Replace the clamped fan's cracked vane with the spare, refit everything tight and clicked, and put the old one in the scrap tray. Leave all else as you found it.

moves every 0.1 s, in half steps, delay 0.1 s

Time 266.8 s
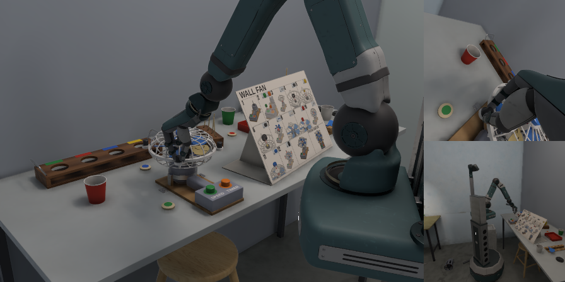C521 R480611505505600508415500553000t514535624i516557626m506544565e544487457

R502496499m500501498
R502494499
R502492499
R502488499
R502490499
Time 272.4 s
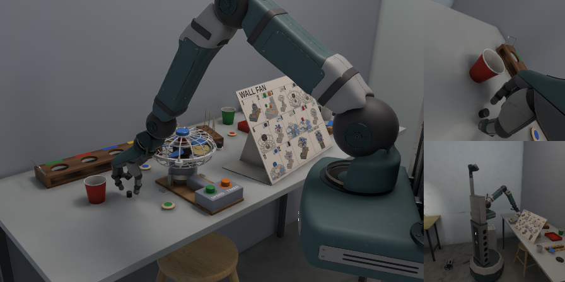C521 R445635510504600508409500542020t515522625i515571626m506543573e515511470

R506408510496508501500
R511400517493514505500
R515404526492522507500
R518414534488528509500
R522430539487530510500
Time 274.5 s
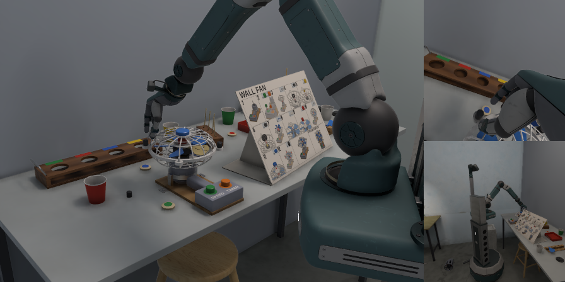C521 R458604533475596487456501590020t515522625i515571626m506543574e534496470

R499500503
hold
hold
hold
R492510495500498500500t500506500i500494500
R484522491500496500500
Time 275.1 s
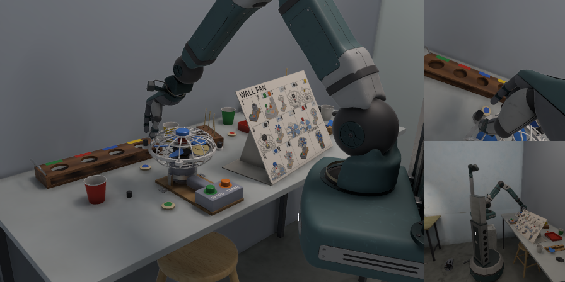C521 R458605534475596487456500590020t515522625i515571626m506543574e534497471

R486528492t500506500i500494500
R494526496t500505500i500494500
R499516498t499505500i500494500
R500506500t499505500i500494500
R500502500t500505500i501493500
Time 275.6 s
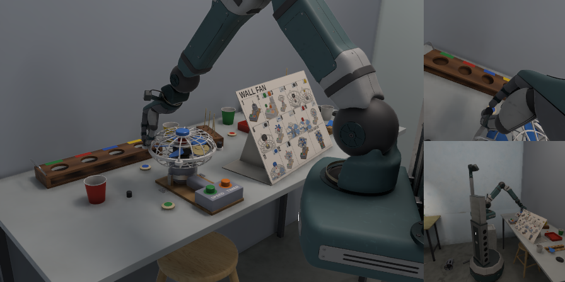C521 R455610532475596487455500589006t515531625i515562626m506543574e531499472

Rt500501500i501494500
Rt500502499
R500502500t502517494i503484493m500500499
Rt504532486i506471485m500500497
Rt505541479i508462476
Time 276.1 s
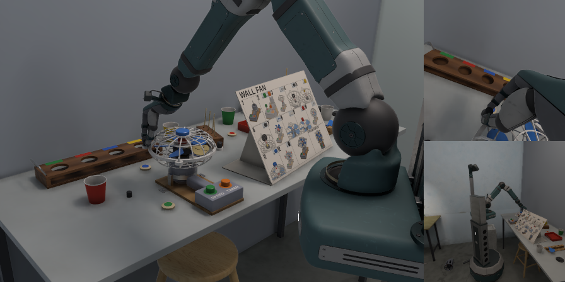C521 R455611533475596487455500589002t515533624i516557626m506543574e531500473

Ri508464477m500500497
Rm500500497
Rm500500497
Ri508464478m500500497
hold
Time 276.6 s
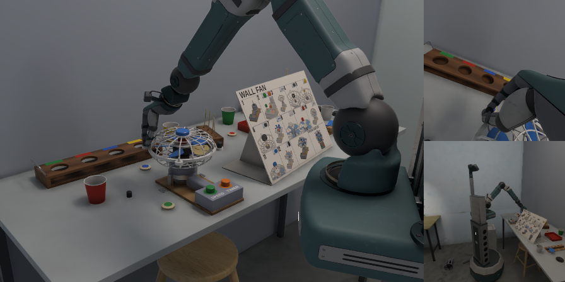C521 R455611532475596487455500589000t515534624i516556625m507544569e531500473

R500498500t506539479m500500497
hold
R500494500
R500492500m500500497
R500490500
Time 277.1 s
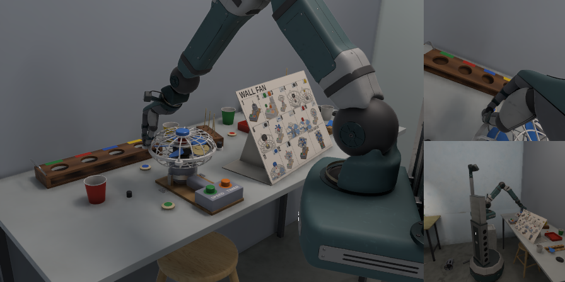C521 R455611532476596487455501589000t514535624i516556625m507544566e531500472

R500488500
Rm500501498
hold
hold
R500490500t510536482i507466480
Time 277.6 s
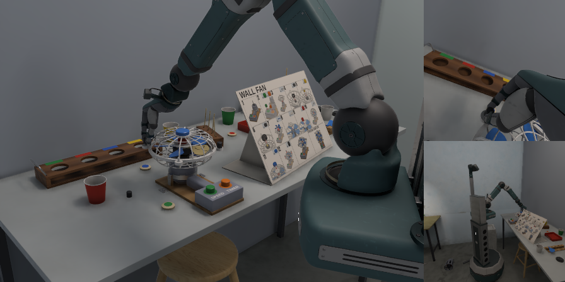C521 R455609533475596487455500589000t511535624i516556625m507545563e531499472

R500476500t510529487i505472485
R497454499t511525490i504476489
R490440497500498500500t511521492i503480491
R472448494500496500500t510519493i502482492
R453470490500492500500t508517494i502483493
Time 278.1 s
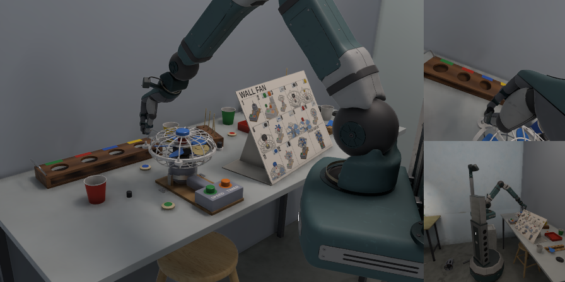C521 R453599532475596487454500589001t514535624i518557626m507545562e534495468

R437508488500490500500t505516495i501483493
R430542486500490500500t502514495i503484494
R428564485500490500500t500514495
R432572486501492502500t500514496i503485495
R437578486501492502500t499513496
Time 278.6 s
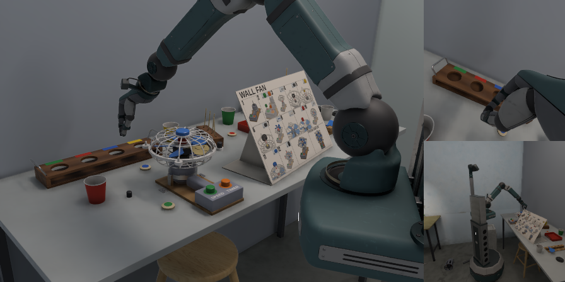C521 R436607529477596485446501584001t519535624i516558626m507545562e522506472

R441582486501492502500
R451588489501494502500
R462590491501496502500
R476582494i501486494
R486570497t502513496
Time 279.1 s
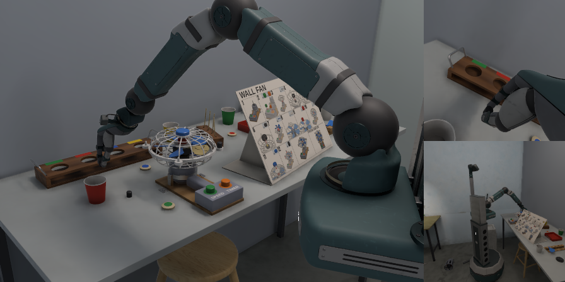C521 R423630526478596483441500581002t516535624i517558626m507545562e509524477

R495554498
R500538500500500500500
R500520500
hold
R502500499
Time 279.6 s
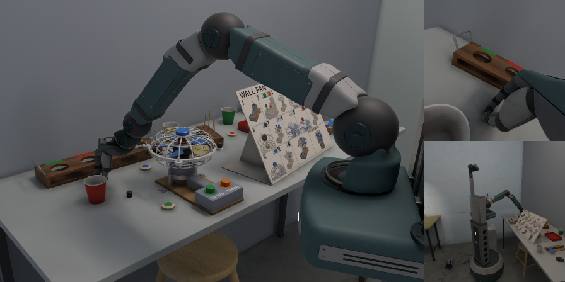C521 R422641526477596483441500581002t517534624i516558625m507545562e506530478

hold
Rt501510497i502490497
Rt500503499i500497499
Rt500499500i500501500
Rt500497500i499503500
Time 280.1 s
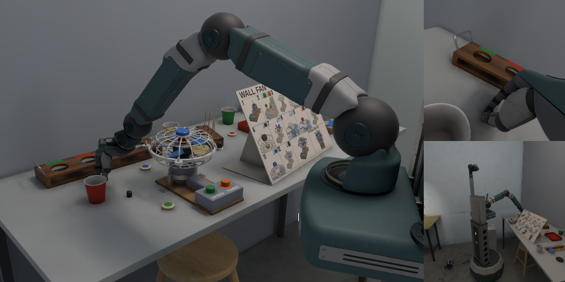C521 R422641526477596483441500581003t517534624i516558626m507545562e507530478

Rt500495500i499505500
Rt499488500i499513500m500499505
Rt499490500i500511500m500499504
Rt499494500i500507500m500499508
Rm500500506
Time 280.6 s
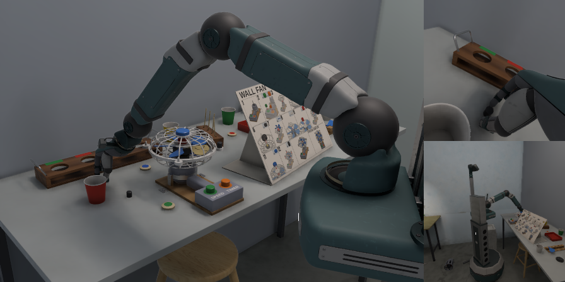C521 R422641526477596483441500581019t516523625i515570626m507544566e507530478

Rm500500506
R500498500m500500502
R500482500m499500502
R501464502m499500502
R510442509504498499500
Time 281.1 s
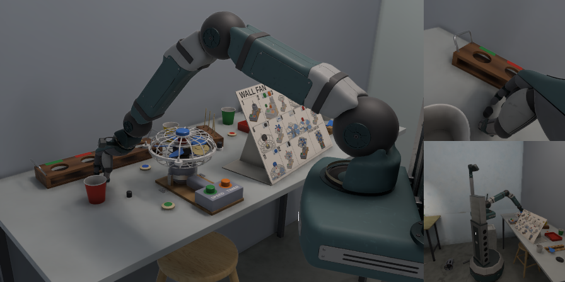C521 R422639526477596483441500581020t516522625i515571626m507543572e507529478

R522428519507494495500
R536424531510492492500
R548428539513488490500
R555434543517486489500
R563438546516486487500
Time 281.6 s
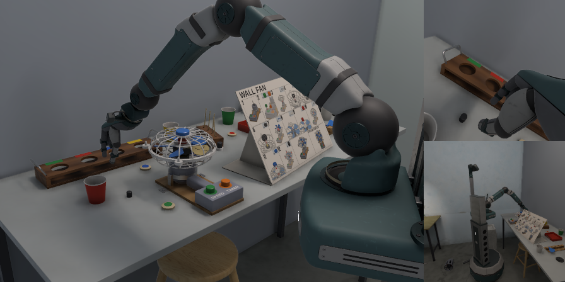C521 R431619533484598491435496576020t516522625i515571626m506543574e517514477

R567442545516486485500
R571446543518484485500
R575450539518484485500
R577452539517484483500
R580454535517484483500
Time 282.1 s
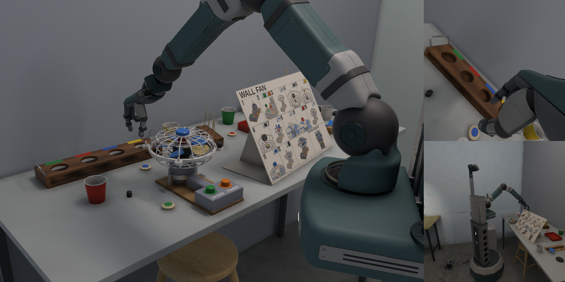C521 R450604545498600507425494565020t516522625i515571626m506543574e530502476

R584460534517484483500
R589468530516484481500
R589480525516484481500
R576504520515486483500
R562528515510490487500
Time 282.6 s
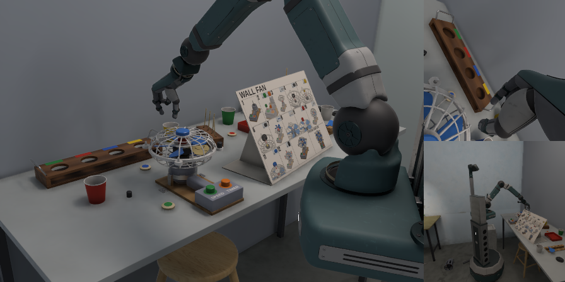C521 R474596553512597523415498553020t516522625i515571626m506543574e540495473

R539542511505494492500
R517542504
R505528502
hold
hold
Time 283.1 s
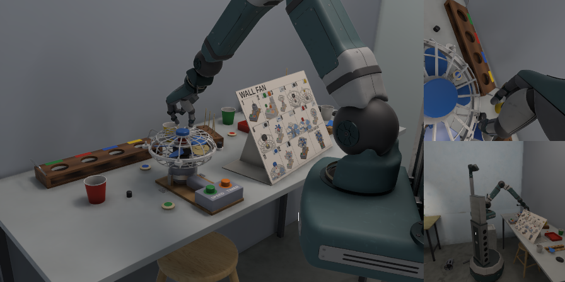C521 R480605555516595527413500549020t516522625i515571626m506543574e540497476

hold
R505510509500502500500t500506500i500494500
R508520516
R506526515500502500500i500494500
R502524506t499505500i500493500
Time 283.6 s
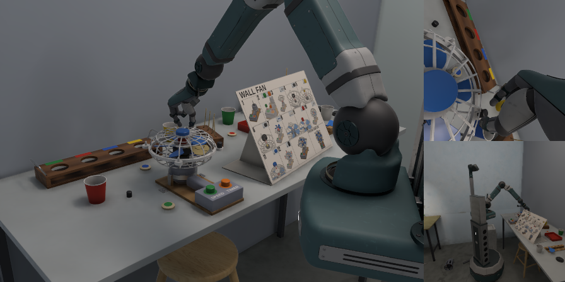C521 R482608557516595527414500551012t516527625i515566626m506543574e539499479

R503516501t499505500i500494500
R500506500i500493500
R500502500t500505500i501493500
Rt500503500i501493500
Rt500502499i500497499
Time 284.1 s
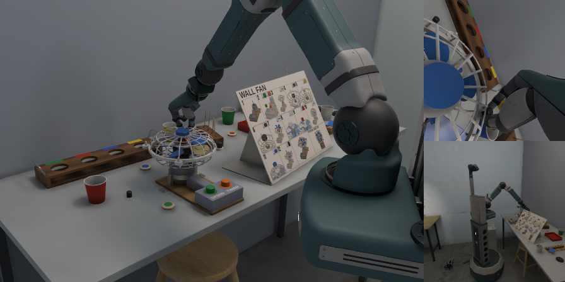C521 R482611557516595527414500551004t515532625i516558627m506543574e538500480

R500502500t502516494i503483493m500500499
Rt504531487i506470484m501500497
Rt505539479i508462476
Rm500500497
Rt506539479i508463477m500500497
Rt506538480m500500497
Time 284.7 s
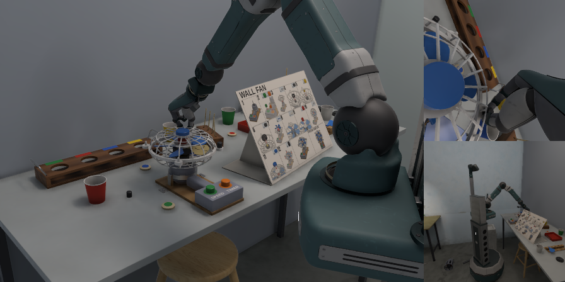C521 R482611557516595527414500551000t515534624i516556625m506544570e538500480

R500498500500500500500m500500497
hold
Rm500500497
R502496499
R502494499
R500490500m500500497
R500488500
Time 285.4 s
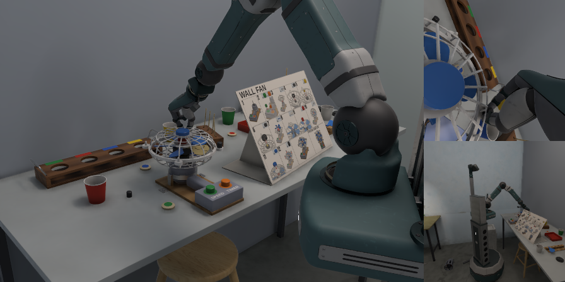C521 R482611557516595527414500551001t515534624i516556625m506544566e539499479

R502492499
Rm500501499
hold
hold
hold
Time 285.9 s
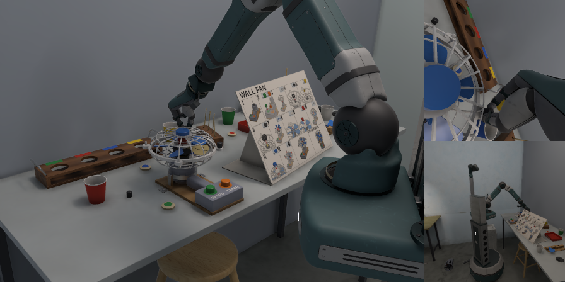C521 R482609557516595527414500551001t514534624i516556625m507545563e539499479

R500490500t506536482i507466480
R500476500t505529487i506472485
R496452500t505525490i505476488
R487430501500498500500t504522492i504479491
R465424499500494500500t503519493i503481492
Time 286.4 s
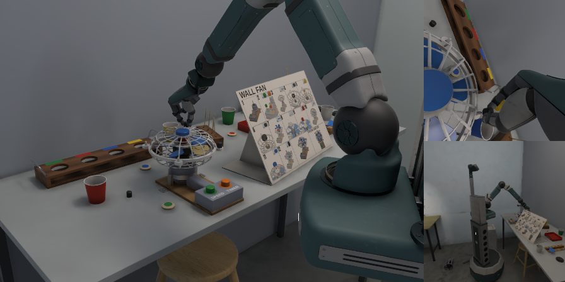C521 R481602557516595527414500550001t515534624i516556625m507545563e541496475

R443434497500492500500t502518494i503482493
R422466492500488500500t502516495i503483494
R407498482500486500500t502515495i503484494
R407526472500484500500
R414546461500484500500t502514495i503485494
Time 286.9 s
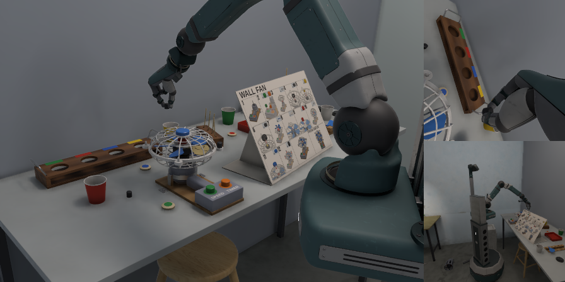C521 R462592555513595529409500541002t516534624i516557626m507545563e534499475

R425558450500486500500t501514496
R433562444501486502500
R443566436501486502500t501513496
R452570431500486500500i501486495
R459572428500486500500
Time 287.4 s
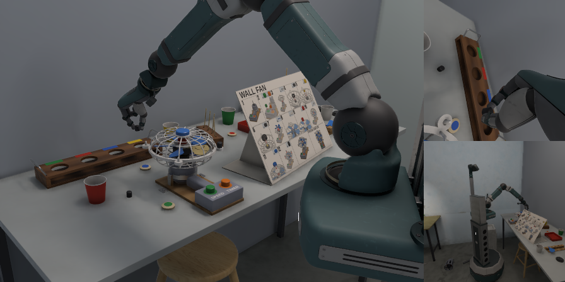C521 R444608541509595530404500528002t516533624i517556626m507545563e522507474

R466574430501486502500
R476578432501488502500
R482580438500490500500
R487578456500492500500
R492572473
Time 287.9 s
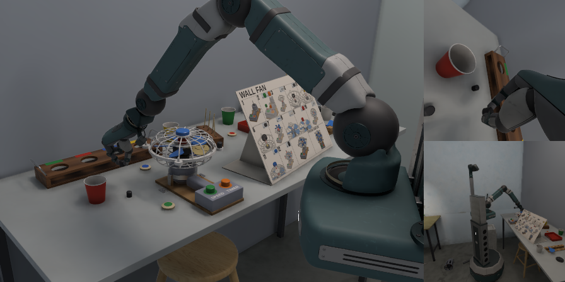C521 R437629524506595532401500517002t516534624i516557626m507545563e513516473

R496556484
R500540494
R499520498500500500500
hold
hold
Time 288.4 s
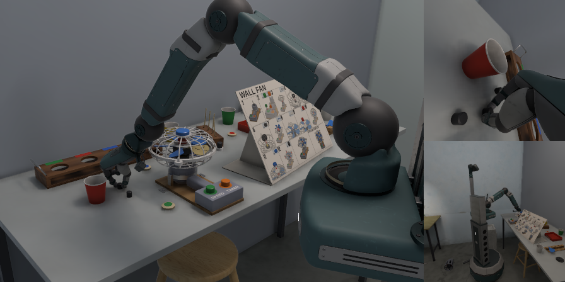C521 R436640521505595532401500516002t516533624i516557626m507545563e509521474

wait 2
Rt501510497i502489496
Rt500503499i500496499
Rt500499500i500501500
Rt500497500i500503500
Rt500495500i499505500
Rt500487500i499515499m500498503
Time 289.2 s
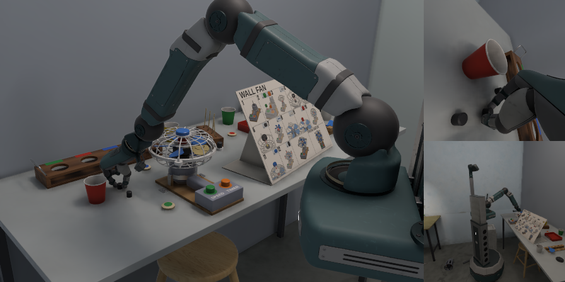C521 R436640521505595532401500516006t515531624i516559626m507545563e509521474

Rt500489500i499517499m500497505
Rt500495500i500516498m500499507
Ri500504500m500500506
Rt500502500i500497501m500501506
Ri500495501
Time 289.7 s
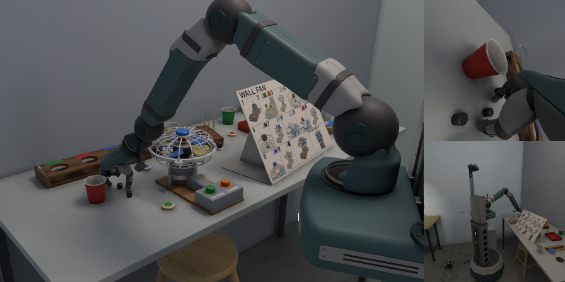C521 R436641521505595532401500516023t515522624i515576625m507543571e509521474

hold
R500498500t500501500
R500484500i500499500
R502464499m500500501
R504436500
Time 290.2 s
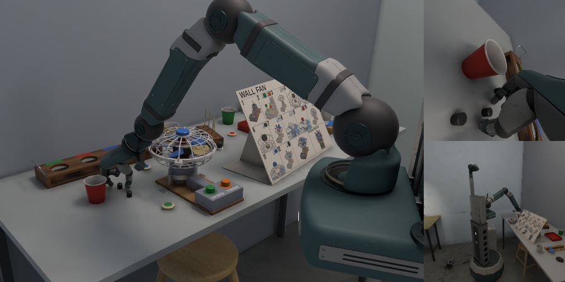C521 R436638521505595532401500516019t515523625i515571625m507543573e511519473

R508414499498502501500
R519404499496506501500
R530404499494510502500
R544406498493512503500
R559414496491516504500
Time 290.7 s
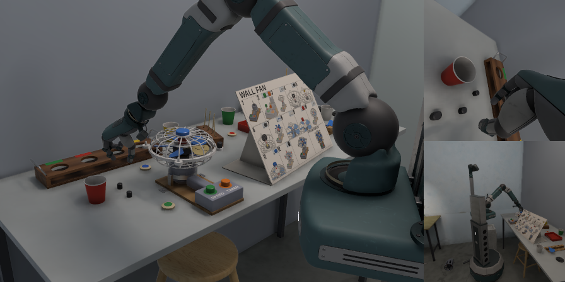C521 R441615521505596529402499521019t515523625i515571625m507543574e523502467

R572426498489522504500
R582436502487526505500
R590448506487528505500
R594460509487530505500
R592472511487532505500
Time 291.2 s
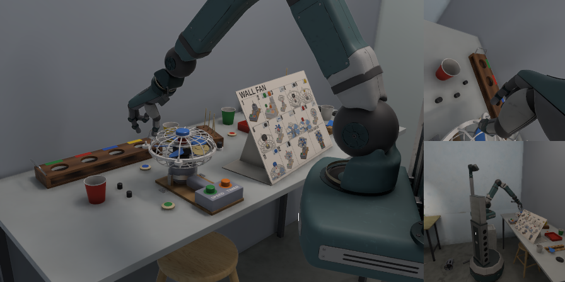C521 R460598520505598519409497540019t515523625i515571625m507543574e539490460

R592480516488534507500
R589486519488534507500
R585488520490534506500
R582492524490534506500
R581496526490534506500
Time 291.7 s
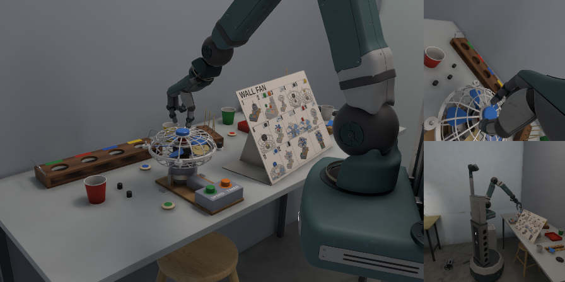C521 R486592523501600505428497569019t515523625i515571625m507543574e555483454

R579504527491534505500
R577514528492532507500
R570532526494530507500
R559546524493526505500
R537550518497516503500
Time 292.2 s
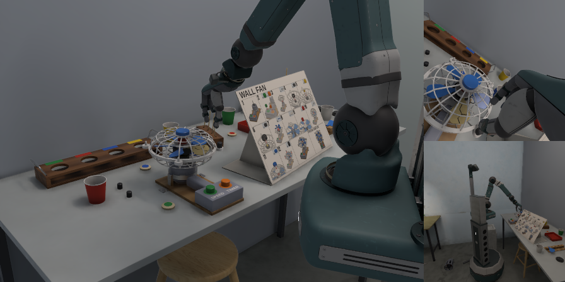C521 R505597529494600498452499588019t515523625i515571625m507543574e558483456

R519548510500506500500
R508528503500502500500
R503508503
R503500501
hold
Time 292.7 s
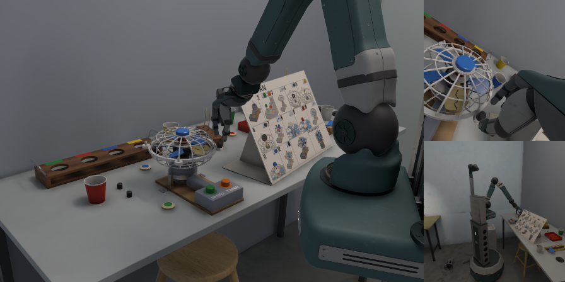C521 R508604531493600497457500590019t515523625i515571625m507543574e556484460

R500502500t500505500i500495500
R500512500
R499524498t500505500i500494500
R497526499t500505500i500494500
R499524498t499504500i500494500
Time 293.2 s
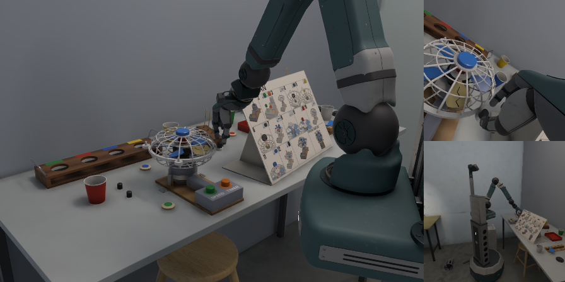C521 R508609531493600497457500590011t515528625i515565626m507543574e555486463

R500514500t500504500i501494500
R500506500t500505500i501494500
Rt500505500i501494500
R500500500t500500499i500494500
R500502500t501514495i502486494m500500499
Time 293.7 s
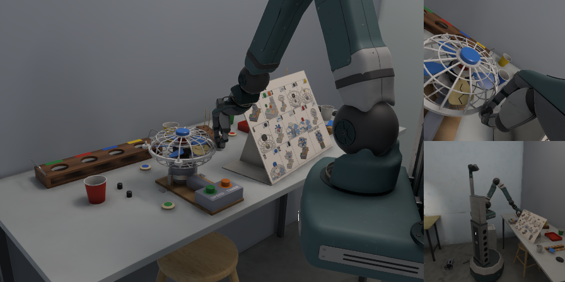C521 R508610531493600497457500590003t515533625i516559626m507543574e554486464

Rt503528488i505472486m500500497
Rt505539480i508463476
Ri508465478m500500497
Rt505538480i508464478m500500497
Rm500500497
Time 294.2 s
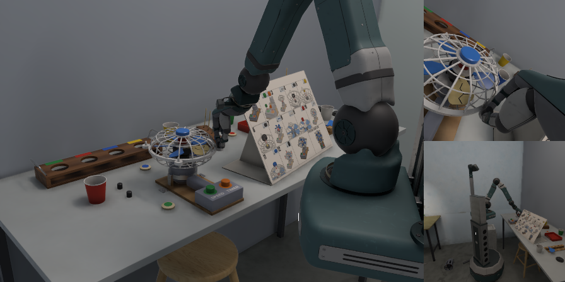C521 R508611531493600497457500590000t515534624i516556625m507543571e554487465

Rm500500497
hold
Rm500500497
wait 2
Rm500500497
R500496500
R500492500
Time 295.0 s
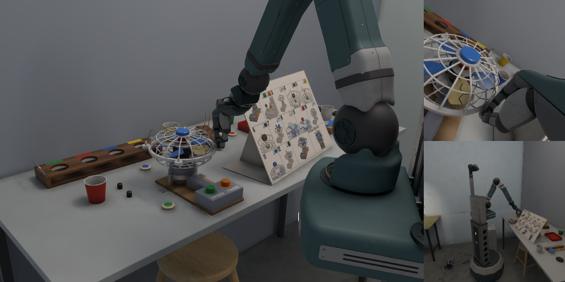C521 R508611531493600497457500590000t515534624i516556625m507544565e554486465

R499490498m500501499
R501490497
hold
hold
R500500500
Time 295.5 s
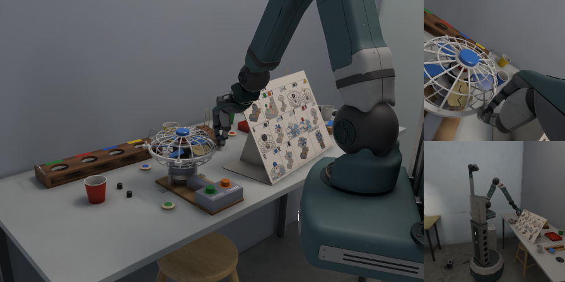C521 R508609531493600497457500590001t514535624i516556625m507544563e554486463

hold
R500494500t506532485i506469483m500501499
R500486500t505526489i505475487
R499464498t505522491i504478490
R495438493500498500500t505520493i503481492
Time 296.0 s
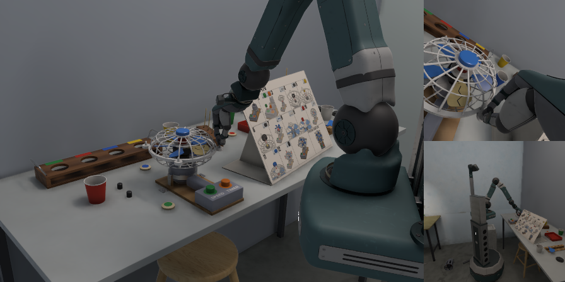C521 R508607530493600497457500590001t514535624i516556625m507545563e556484461

R481424479500492500500t505518494i503483493
R462424463500486500500t503516495i502484494
R444442449500482500500t503515495i502485494
R428472436500476500500
R416500432498474501500t503514496i502486495
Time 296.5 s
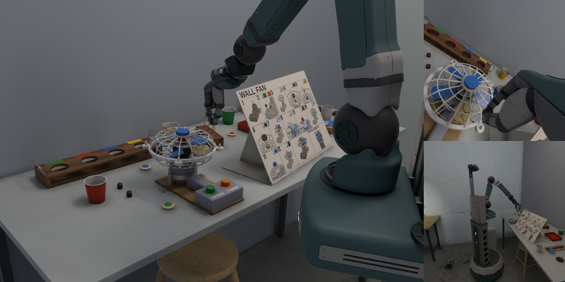C521 R499590522494600497447499585002t515534624i516557625m507545562e562481447

R409520437498474501500
R407534444500474500500i502487495
R407546448500476500500t502513496
R410558456498480501500
R417570464498484501500
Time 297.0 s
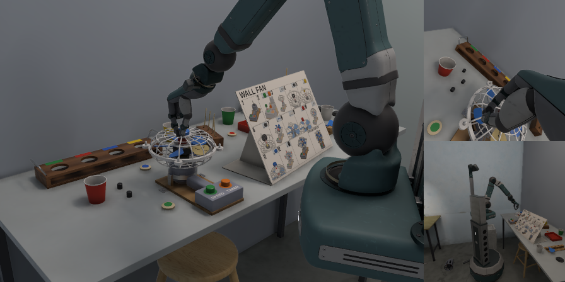C521 R476597507496600495428500570002t516534624i516557625m507545562e548484453

R426582471501486502500
R437592477501488502500
R450598483501492502500
R463604489501496502500
R478600493501498502500
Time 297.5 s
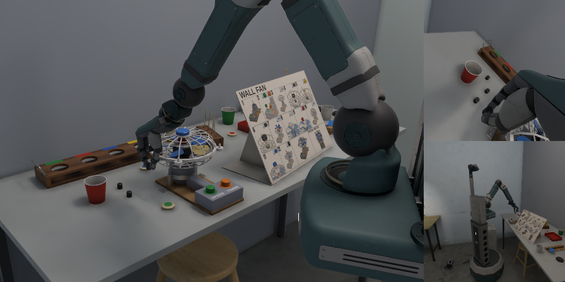C521 R459620501496600494421500561002t516534624i516557625m507545562e527497463

R490592495500498500500
R495572498
R497552499
R500530500
R502512499
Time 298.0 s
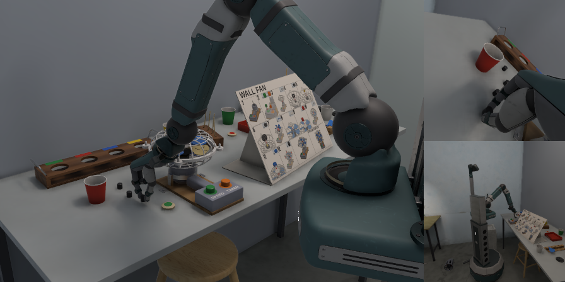C521 R457640501496600494420501560002t516534624i516557625m507545562e517509469

hold
hold
Rt500513496
Rt500506498i501494498
Rt501500500i500499500
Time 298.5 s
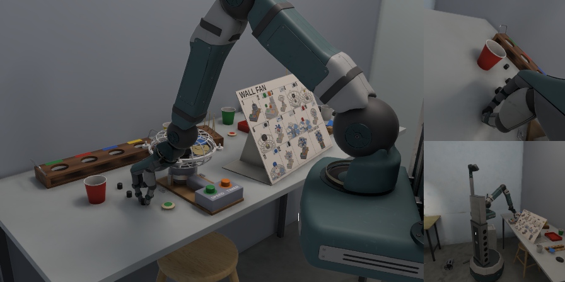C521 R457640501496600494420500560003t515534624i516557625m507545562e517509469

R500498500t501498500i500502500
Rt501496500i500504500
R500500500t500490500i499512500m500500502
Rt499478499i499524499m500497504
R500490500t499483500i499520500m499498508
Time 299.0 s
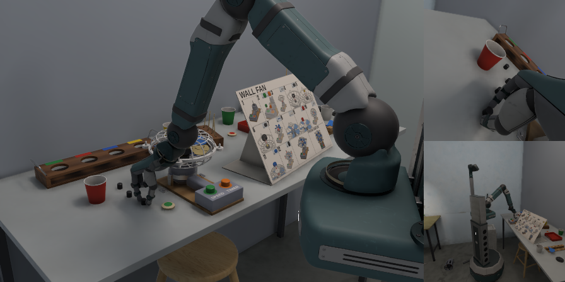C521 R457640501496600494420500560019t516523624i515569626m507545564e517509469

R500474500i500512500m499500506
R500452500m500500506
R503430501m500500505
R505414502
R508406503500502500500
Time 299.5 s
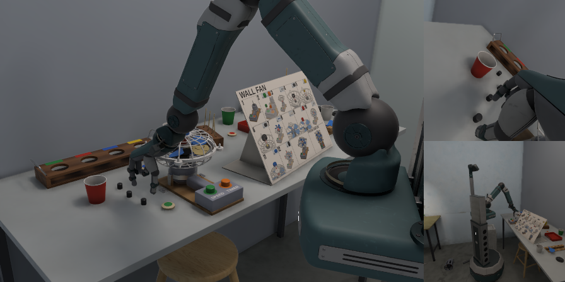C521 R458625501496600495420500561035t515512624i515581626m506543573e525499464

R511404506
R517404511500502500500
R528408517502504499500
R540416525501506497500
R549428539501508497500
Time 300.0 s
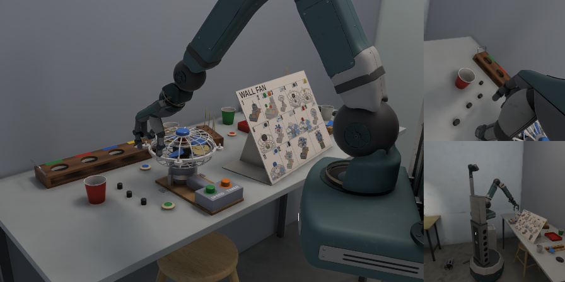C521 R464600505496600496423500564035t515512624i515581626m506543574e543487455

R557446553503512497500
R560460567503514497500
R556468577502514495500
R546480581504512494500
R535494579505510496500
